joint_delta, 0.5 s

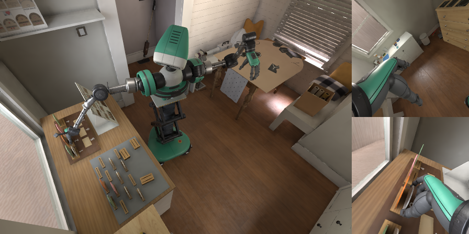R joints 40 101 -105 56 95 -51 143, -18 -856 75, 7 -32 -95, -99 -16 -1, 49, tips 15 3 125, 15 90 125, 6 44 67, -10 42 59, -22 40 54. L joints 123 76 -59 100 93 -115 23, 343 392 591, 0 0 -100, -100 0 0, 96, tips 15 12 123, 21 -106 124, 4 -106 125, -13 -107 122, -28 -104 102. Torso joints 342. Base. Camera 922 -482 1268, -52 32 -79, 46 89 6

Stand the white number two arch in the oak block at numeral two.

R500497499497502501499512t500492500i500510500m500500504r500500503l500500502 B500500500
